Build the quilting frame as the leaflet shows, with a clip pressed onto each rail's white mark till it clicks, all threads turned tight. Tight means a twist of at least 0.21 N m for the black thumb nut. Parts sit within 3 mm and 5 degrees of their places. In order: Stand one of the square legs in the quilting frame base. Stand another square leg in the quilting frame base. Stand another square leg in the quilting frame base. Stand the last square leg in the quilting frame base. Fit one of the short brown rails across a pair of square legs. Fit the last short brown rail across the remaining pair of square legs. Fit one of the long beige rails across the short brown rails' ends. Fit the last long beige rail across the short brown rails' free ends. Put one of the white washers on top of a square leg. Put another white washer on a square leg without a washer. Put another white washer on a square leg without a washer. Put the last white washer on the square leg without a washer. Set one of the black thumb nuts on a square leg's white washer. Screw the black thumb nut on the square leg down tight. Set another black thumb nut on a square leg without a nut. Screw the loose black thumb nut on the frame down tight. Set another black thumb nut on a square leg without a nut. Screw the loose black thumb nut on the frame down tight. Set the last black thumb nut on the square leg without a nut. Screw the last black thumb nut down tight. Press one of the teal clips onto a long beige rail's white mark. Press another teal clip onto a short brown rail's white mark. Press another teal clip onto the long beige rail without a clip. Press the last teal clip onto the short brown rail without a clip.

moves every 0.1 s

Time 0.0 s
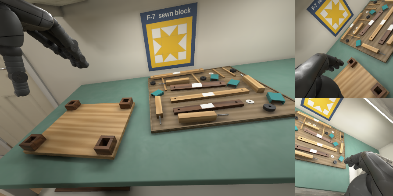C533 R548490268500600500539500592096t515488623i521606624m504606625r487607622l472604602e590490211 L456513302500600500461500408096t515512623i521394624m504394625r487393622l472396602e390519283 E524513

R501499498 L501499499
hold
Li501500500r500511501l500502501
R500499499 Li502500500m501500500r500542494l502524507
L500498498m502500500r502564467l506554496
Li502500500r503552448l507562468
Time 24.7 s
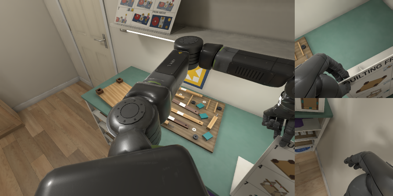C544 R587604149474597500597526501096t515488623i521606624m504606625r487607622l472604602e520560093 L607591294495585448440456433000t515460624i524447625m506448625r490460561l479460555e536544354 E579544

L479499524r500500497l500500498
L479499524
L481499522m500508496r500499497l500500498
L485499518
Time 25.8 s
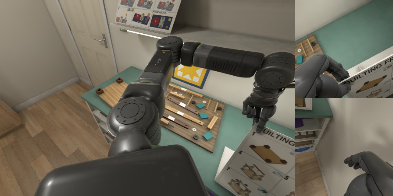C544 R587603149474597500597526501096t515488623i521606624m504606625r487607622l472604602e520560093 L598591305495585448440456433000t515460624i524447625m506448625r490458556l478458551e522547361 E579544

hold
L501499500
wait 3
Lt500492497i499504498m500504498
Lt500501500i500501500m500501500
Li500499500m500499500
Lt500501500i500498500m500498500
Lt500501500i500497500m500497500
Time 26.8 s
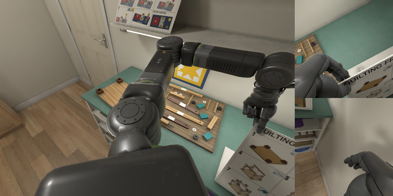C544 R587603149474597500597526501096t515488623i521606624m504606625r487607622l472604602e520560093 L598591305495585448440456433002t515463624i524445625m507446625r490458556l478458551e522546361 E579544

Lt500502500i500497500m500497500
L500500500t500508500i500491500m500490500r500500503l500501503
Lt500514500i500487500m500486500r500501504
Lt500513500i500487500m500486500r501503504l501502506
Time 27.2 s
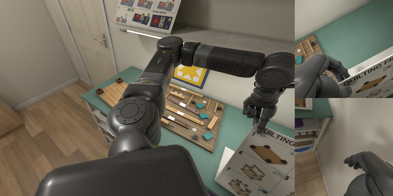C544 R587603149474597500597526501096t515488623i521606624m504606625r487607622l472604602e520560093 L598591305495585448440456433017t515470624i524437625m507437625r490458558l478459553e522546361 E579544

Lr500501505
Ll500500503
Lr500500504l500500502
Lr500500502l500500502
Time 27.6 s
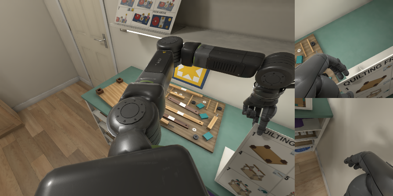C544 R587603149474597500597526501096t515488623i521606624m504606625r487607622l472604602e520560093 L598591305495585448440456433034t515478624i524429625m507429625r490459563l478460558e522546361 E579544

Lr500500502
L498496504r500500502
L495491510
L492486516
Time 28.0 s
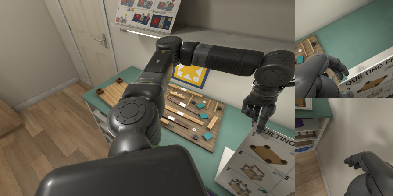C544 R587603149474597500597526501096t515488623i521606624m504606625r487607622l472604602e520560093 L597590307495585448440456433034t515478624i524429625m507428625r490460566l478460559e520546362 E579544

L490484518
L486480518502502498500
L481477516505506496500
L478477517507511493500
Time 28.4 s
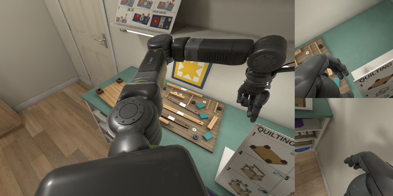C544 R587603149474597500597526501096t515488623i521606624m504606625r487607622l472604602e520560093 L592582314496587451437460434034t515478624i524429625m507428625r490460566l478460559e513546364 E579544

L479483519508514491500
L485495523507516491500
L494506526507516491500
L502514526506517491500
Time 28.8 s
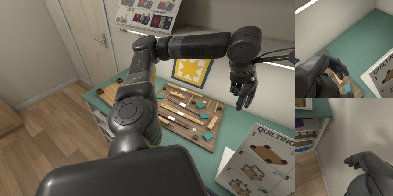C544 R587603149474597500597526501096t515488623i521606624m504606625r487607622l472604602e520560093 L586579323498592461420475446034t515478624i524429625m507428625r490460566l478460559e499548366 E579544

L506518524505517491500
L508519523504517491500
L508520521503517491500
L508521520503518491500
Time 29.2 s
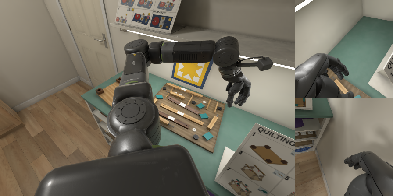C544 R587603149474597500597526501096t515488623i521606624m504606625r487607622l472604602e520560093 L588587332501594466407489466034t515478624i524429625m507428625r490460566l478460559e491551366 E579544

L508522519502518491500
L508522518501519492500
L508523517500519493500
L509525517500519494500
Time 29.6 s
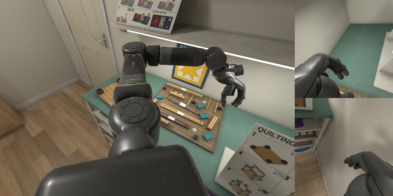C544 R587603149475597500597525501096t515488623i521606624m504606625r487607622l472604602e520560093 L591596339503594467400500492034t515478624i524429625m507428625r490460566l478460559e489553366 E579544

L509526516500519494500
L509527515500520495500
L509528514500520497500
L509529512500520498500e527505500
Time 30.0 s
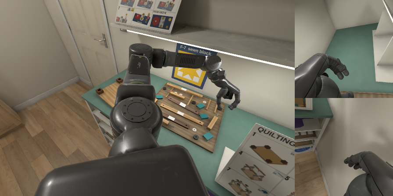C544 R587603149475597500597525501096t515488623i521606624m504606625r487607622l472604602e520560093 L595607346499594466402506519034t515478624i524429625m507428625r490460566l478460559e495555366 E579544

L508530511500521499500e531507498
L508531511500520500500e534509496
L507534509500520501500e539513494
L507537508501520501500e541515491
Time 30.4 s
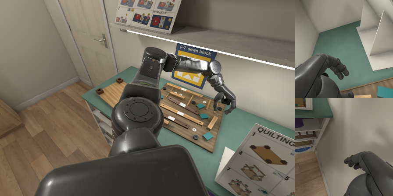C544 R587603149475597500597525501096t515488623i521606624m504606625r487607622l472604602e520560093 L597619350491594467409507542034t515478624i524429625m507428625r490460566l478460559e509559365 E579544

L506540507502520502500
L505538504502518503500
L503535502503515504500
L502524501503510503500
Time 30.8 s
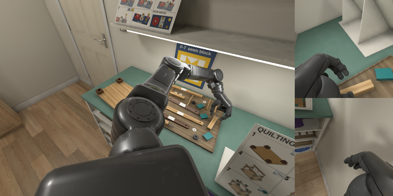C544 R587603149474597500597526501096t515488623i521606624m504606625r487607622l472604602e520560093 L599636352479594473425502566034t515478624i524429625m507428625r490460566l478460559e525566359 E579544

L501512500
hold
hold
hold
